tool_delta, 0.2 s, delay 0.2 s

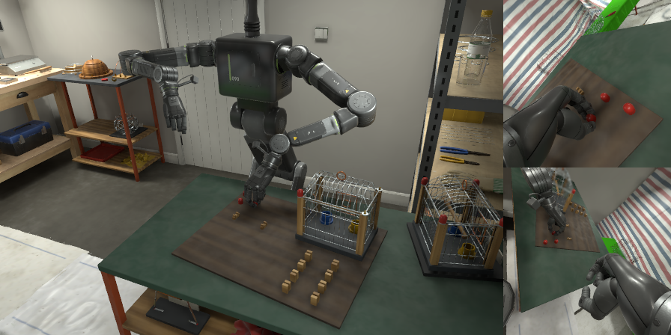R -281 533 1297, 0 100 0, 35 -1 -94, 4, tips 17 33 106, 18 61 108, 6 43 74, -10 40 66, -22 39 59. L -19 733 1116, -3 100 -2, 74 4 67, 9, tips 15 -33 125, 25 -58 126, 6 -56 125, -10 -40 63, -21 -39 57. Base. Camera 757, -2 47 88, 100 4 0

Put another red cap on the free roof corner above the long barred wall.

R499501500500500500499t500500500i500499500m500500500l500500500 L499498472500500500491t502486496i498508497m500506497r500500495l501499497 B500500500
